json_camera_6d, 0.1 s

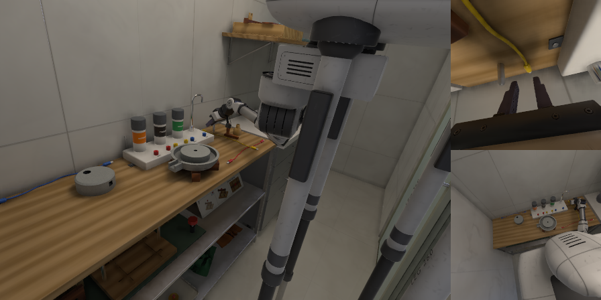R -91 -155 1401, -62 40 68, -63 27 -73, 28. Base. Camera 1325, 10 -90 -43
{"arm": {"position": [-0.091, -0.155, 1.401], "rotation": [0.474, 0.876, -0.087, -0.627, 0.266, -0.732], "gripper": 0.028}, "base": [0.000, 0.000, 0.000]}

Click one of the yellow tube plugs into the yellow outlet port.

{"arm": {"position": [-0.101, -0.149, 1.408], "rotation": [0.475, 0.876, -0.087, -0.627, 0.267, -0.732], "gripper": 0.028}, "base": [0.000, 0.000, -0.001]}
